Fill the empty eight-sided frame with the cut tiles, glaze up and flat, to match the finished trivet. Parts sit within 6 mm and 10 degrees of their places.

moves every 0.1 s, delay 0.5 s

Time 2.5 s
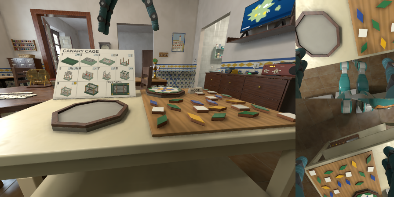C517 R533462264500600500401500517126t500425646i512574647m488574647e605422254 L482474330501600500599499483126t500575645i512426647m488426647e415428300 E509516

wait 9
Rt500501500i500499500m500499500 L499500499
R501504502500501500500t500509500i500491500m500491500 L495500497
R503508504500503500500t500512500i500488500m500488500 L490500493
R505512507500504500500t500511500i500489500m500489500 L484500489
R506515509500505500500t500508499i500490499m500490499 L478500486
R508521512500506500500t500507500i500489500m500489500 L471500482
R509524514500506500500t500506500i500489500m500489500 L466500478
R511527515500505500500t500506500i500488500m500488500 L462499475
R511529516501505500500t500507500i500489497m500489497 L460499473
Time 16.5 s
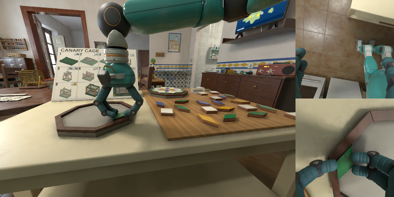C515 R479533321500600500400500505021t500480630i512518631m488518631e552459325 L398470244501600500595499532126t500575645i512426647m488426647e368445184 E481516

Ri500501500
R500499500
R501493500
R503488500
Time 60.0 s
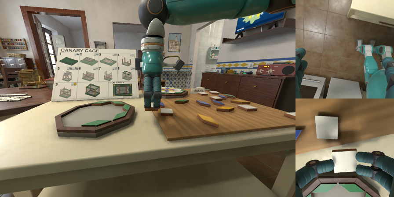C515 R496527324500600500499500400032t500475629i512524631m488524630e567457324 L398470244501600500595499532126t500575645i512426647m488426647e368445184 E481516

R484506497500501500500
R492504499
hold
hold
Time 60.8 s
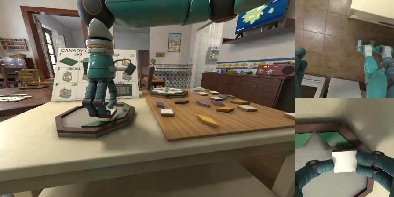C515 R470529318500600500495500400032t500475629i512524631m488524630e544459325 L398471244501600500595499532126t500575645i512426647m488426647e368445184 E481516

R501506499
R501504499
hold
hold
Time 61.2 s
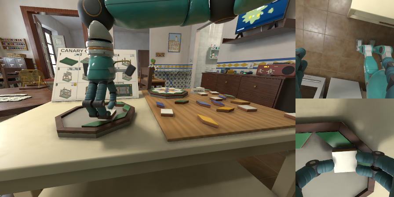C515 R470530319500600500495500400032t500475629i512524631m488524630e544460325 L398471244501600500595499532126t500575645i512426647m488426647e368445184 E481516

hold
Rt500503499i500498499m500498499
Rt500501500i500499500m500499500
Rt500498500i500502500m500502500
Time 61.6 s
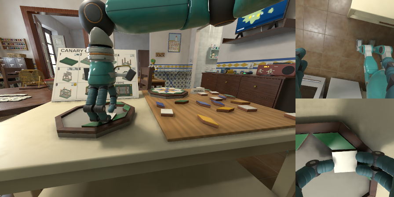C515 R471533319500600500495500400032t500475629i512524631m488524630e544462325 L398471244501600500595499532126t500575645i512426647m488426647e368445184 E481516

Rt500497500i500503500m500503500
hold
Rt500498500
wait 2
R500497500
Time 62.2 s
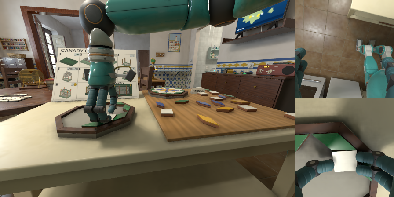C515 R471533319500600500495500400033t500475630i512525631m488525631e544462325 L398471244501600500595499532126t500575645i512426647m488426647e368445184 E481516

R501491500
R508488501500502500500t500499500
R519491503500506500500
R531495506500510500500
R541498508500514500500
R548499509500517500500e548492497
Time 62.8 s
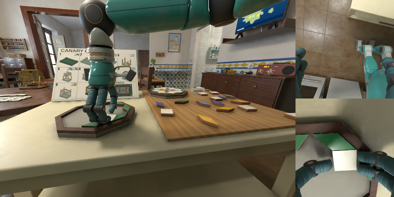C515 R471532319500600500495500400038t500472630i512527631m488527631e544461325 L398471244501600500595499532126t500575645i512426647m488426647e368445184 E481516

R552500510499517500500
R554500510499517500500
R554500510500517500500
R554500511500517499500
